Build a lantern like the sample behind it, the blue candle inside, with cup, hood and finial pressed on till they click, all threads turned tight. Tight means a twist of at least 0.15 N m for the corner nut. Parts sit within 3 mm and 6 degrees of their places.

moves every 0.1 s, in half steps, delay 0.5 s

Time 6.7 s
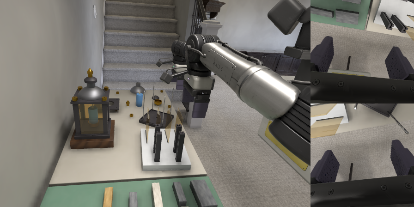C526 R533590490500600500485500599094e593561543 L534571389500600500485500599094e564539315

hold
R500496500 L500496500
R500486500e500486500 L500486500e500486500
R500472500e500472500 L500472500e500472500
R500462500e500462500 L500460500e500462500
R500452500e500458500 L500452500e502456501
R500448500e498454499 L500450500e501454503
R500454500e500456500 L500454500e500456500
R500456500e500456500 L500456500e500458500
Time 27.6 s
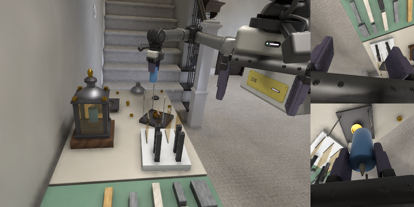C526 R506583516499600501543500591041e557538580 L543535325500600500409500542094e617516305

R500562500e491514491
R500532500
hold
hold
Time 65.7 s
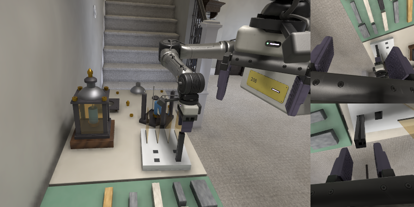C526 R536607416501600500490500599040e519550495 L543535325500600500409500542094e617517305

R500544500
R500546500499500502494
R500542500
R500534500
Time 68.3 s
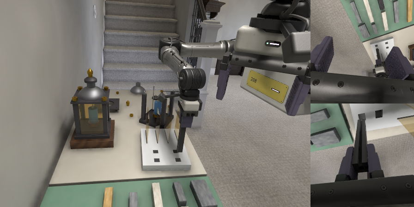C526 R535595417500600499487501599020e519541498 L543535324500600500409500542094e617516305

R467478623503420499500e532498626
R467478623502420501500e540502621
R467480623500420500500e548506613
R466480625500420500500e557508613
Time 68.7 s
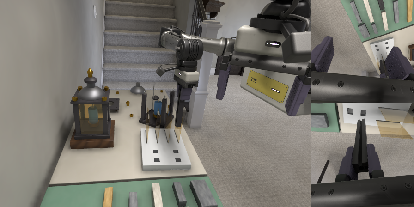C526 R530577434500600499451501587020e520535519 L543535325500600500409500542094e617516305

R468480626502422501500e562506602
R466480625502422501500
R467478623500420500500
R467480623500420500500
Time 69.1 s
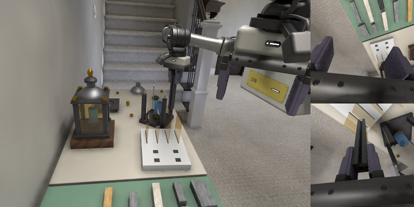C526 R523572461500600499410500545020e529535545 L543535325500600500409500542094e617516305

R467480623502420501500
R466480625502422501500
R467480623500422500500
R468490617500424500500e555502540
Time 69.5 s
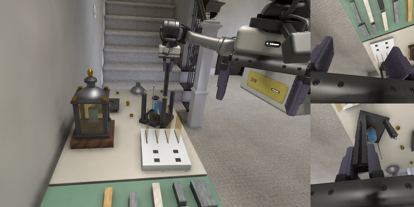C526 R516567487500600500401500487020e543537566 L543535325500600500409500542094e617517305

R471504605502432501500e547502532
R482528566502458501500
R492546527500482500500
R498534505
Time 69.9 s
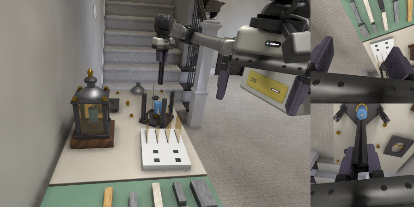C526 R509563514500600500425500434020e557539579 L543535325500600500409500542094e617517305

R497512501
R498500499
hold
hold
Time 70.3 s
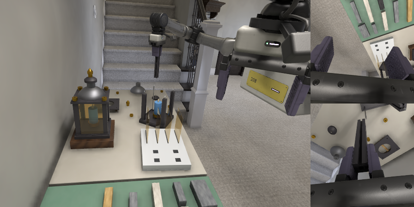C526 R505565532501600500457500410020e564540584 L543535325500600500409500542094e617517305

hold
R491508485
R485516474
R487518479
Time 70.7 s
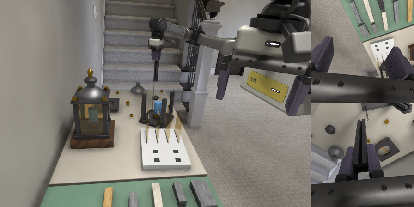C526 R505569532501600500458500409020e565541584 L543535325500600500409500542094e617517305

R496516494
R499514502
R499514502
R500514500
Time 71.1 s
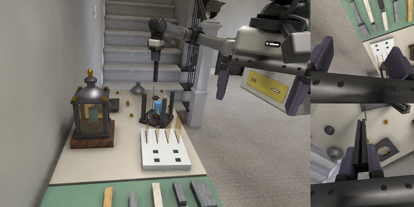C526 R503570529501600500458500409020e562541583 L543535325500600500409500542094e617517305

R500514500
hold
hold
hold
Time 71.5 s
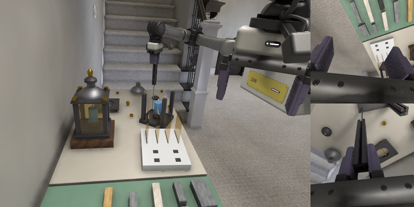C526 R502574529501600499458500409020e562542583 L543535325500600500409500542094e617517305

R501498498
R501494498
hold
R500498500
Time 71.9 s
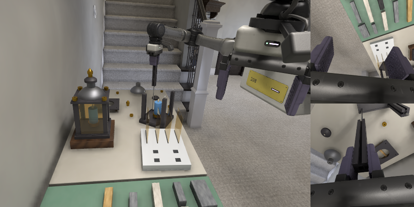C526 R502575529501600499458500409020e562542583 L543535325500600500409500542094e617516305

R500504500
R500508500
R500506500
R500502500
hold
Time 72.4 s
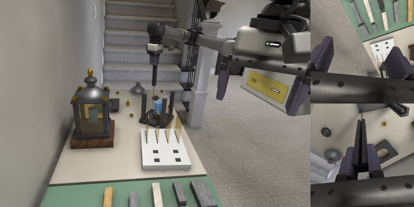C526 R502574528501600500458500409020e562542583 L543535325500600500409500542094e617517305

hold
R500518500
R500540500
R502560501
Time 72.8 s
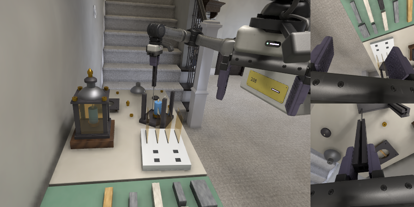C526 R503576528501600500458500409020e562542583 L543535325500600500409500542094e617517305

R502570501
R500578500
R500580500502500501500
R500578500
R500578500
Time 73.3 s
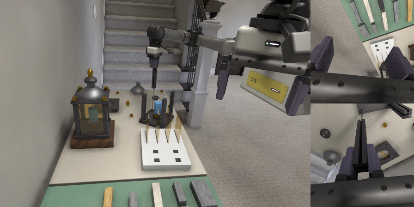C526 R503582528501600500458500409020e563544583 L543535325500600500409500542094e617517305

R500570500e496508498
R500560500
R500542500
R500528500
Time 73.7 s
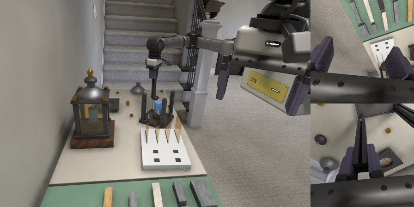C526 R503599528500600500458500409020e563548583 L543535325500600500409500542094e617517305

R500516500
R499514502
hold
hold
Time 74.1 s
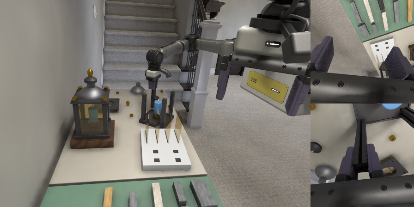C526 R503613528500600500458501409020e561550582 L543535325500600500409500542094e617517305

R500502500500500500514
hold
hold
hold
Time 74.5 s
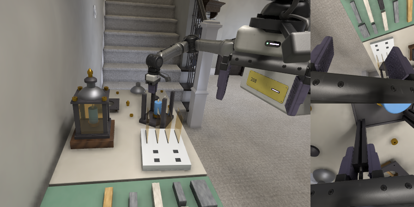C526 R503617528500600500458500409020e561551582 L543535325500600500409500542094e617517305

hold
hold
hold
hold
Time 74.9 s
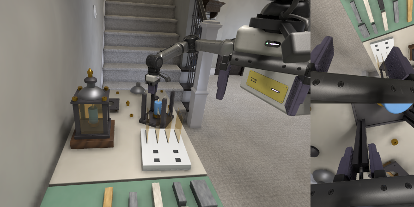C526 R503617528500600500458500409033e561551582 L543535325500600500409500542094e617517305

R500476500
R501448498500500500494
R502424495500502500500
R505414485500508500500
R512424453500520500500
R520444419500532500500
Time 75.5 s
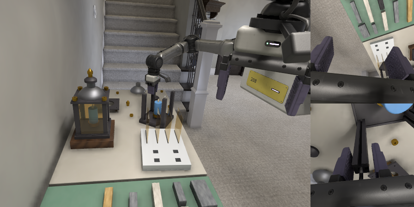C526 R503617528500600500458501409034e561551582 L543535325500600500409500542094e617517305

R527474396500540500500e451494467
R530496388500546500500
R532504387500548500500
R532506387498546499500
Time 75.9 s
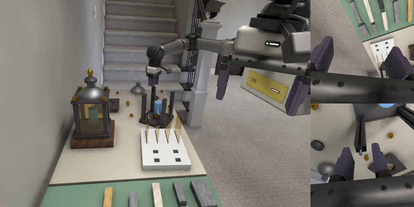C526 R504600526500600500453500412030e561547582 L543535325500600500409500542094e617517305

R531506387498546499500
R531506387498548499500
R532506387500548500500e436504417
R531508391500546500500
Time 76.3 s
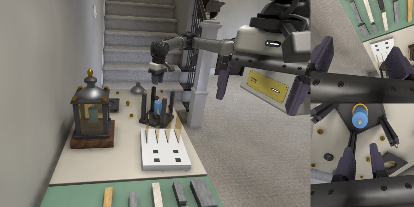C526 R509595504500600501429500430028e549548573 L543535325500600500409500542094e617516305

R528516398500544500500
R525530410498538499500
R517542442498524499500
R510546474498512499500
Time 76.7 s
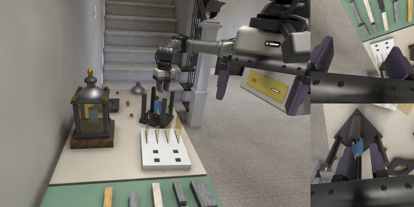C526 R516597479500600500409500458028e535550556 L543535325500600500409500542094e617517305

R502530495500504500500
R500512500
hold
hold
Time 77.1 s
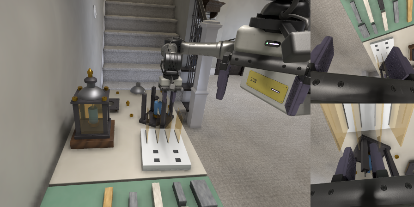C526 R522601459500600500401500487028e526555539 L543535324500600500409500542094e617517305

R499516502
R499532502
R500544500
R502546501
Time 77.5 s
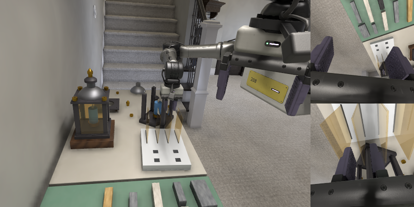C526 R523607457500600500401500490028e526557538 L543535325500600500409500542094e617517305

R500542500500502500500
R500532500
R500518500
hold
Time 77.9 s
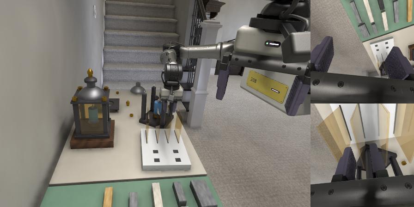C526 R523611457500600500401500490028e527560538 L543535325500600500409500542094e617517305

hold
R500500500500500500472
hold
hold
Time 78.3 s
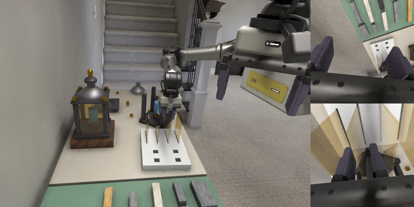C526 R523619457500600500400500491028e527564538 L543535325500600500409500542094e617517305

hold
hold
hold
hold
hold
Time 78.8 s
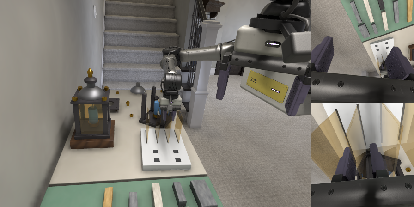C526 R523620457500600500400500491023e527564538 L543535325500600500409500542094e617517305

hold
hold
R500474500
R500448500e495468502
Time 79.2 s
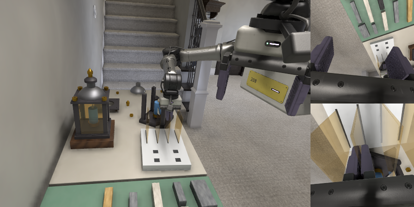C526 R523620457500600500400500490003e527564538 L543535325500600500409500542094e617517305

R500426500e493456501
R497412501e494452504
R499394502
R499382506500502500500
R500380524500508500500
R501386547500516500500
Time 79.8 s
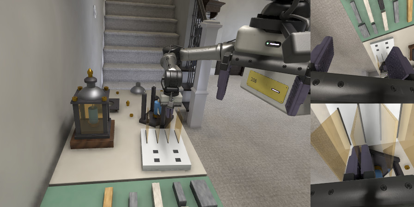C526 R523613457500600500400500490002e526558538 L543535325500600500409500542094e617516305

R504404574500526500500
R506426595500534500500
R506448610501538498500e564470598
R505462618501542498500e575480601
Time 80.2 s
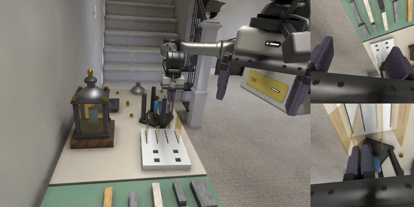C526 R523589458500600500400500492002e526546541 L543535325500600500409500542094e617516305

R505470618500542500500
R507478608500538500500
R503506571500524500500
R501532533502512501500
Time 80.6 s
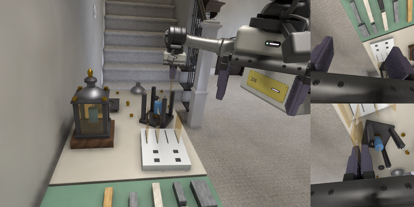C526 R524570475500600500401500512002e536538558 L543535325500600500409500542094e617517305

R500530509
hold
hold
hold
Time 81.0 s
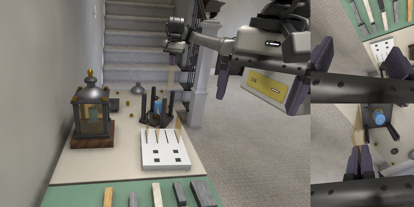C526 R525564499500600499408500540002e552538575 L543535325500600500409500542094e617517305

R500520500
R500538500
R502536501
R500524500
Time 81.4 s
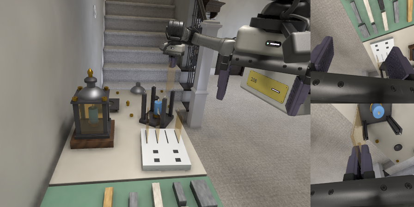C526 R525569501500600500410500543002e553540576 L543535325500600500409500542094e617517305

R500518500
R500514500
hold
hold
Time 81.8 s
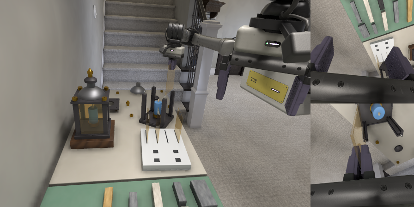C526 R525574501500600500409500543002e553542577 L543535325500600500409500542094e617517305

hold
R500522500
R500548500
R500570500501500498500
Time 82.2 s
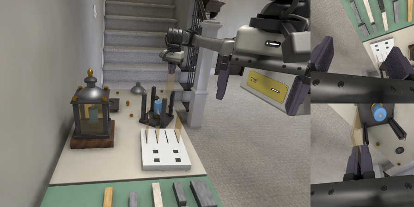C526 R525578501500600500409500543002e554543577 L543535325500600500409500542094e617517305

R500582500
R498588499e499522497
R500588500
R500584500
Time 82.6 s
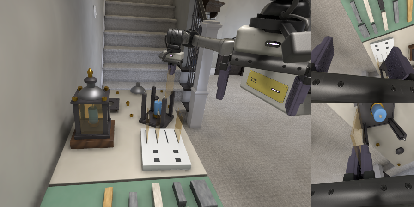C526 R525581501500600500410500543002e554544577 L543535325500600500409500542094e617517305

R500576500
R500556500
R500536500
R500522500
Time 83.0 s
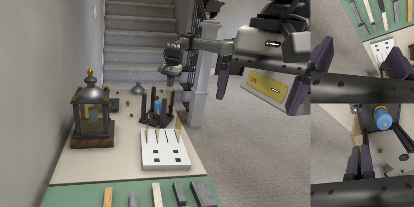C526 R525599501501600501410500543002e554550577 L543535325500600500409500542094e617517305

R500516500
R500508500
hold
hold
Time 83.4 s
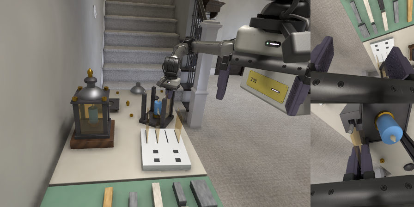C526 R525614501500600500410500543002e553554576 L543535325500600500409500542094e617517305

R500502500500500500514
hold
hold
hold
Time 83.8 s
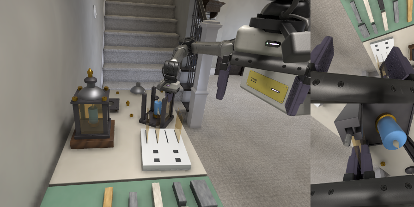C526 R525617501500600500410500543002e553555576 L543535325500600500409500542094e617517305

hold
hold
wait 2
R500476500
R500450500
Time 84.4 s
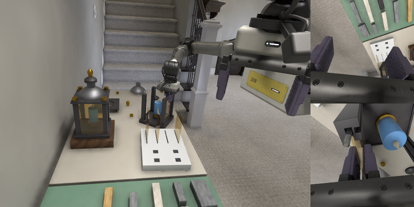C526 R525617501500600500410500543016e553555576 L543535325500600500409500542094e617517305

R498430495500498500500
R494422484500494500511
R484432453500484500500e458476466
R474452421500474500500
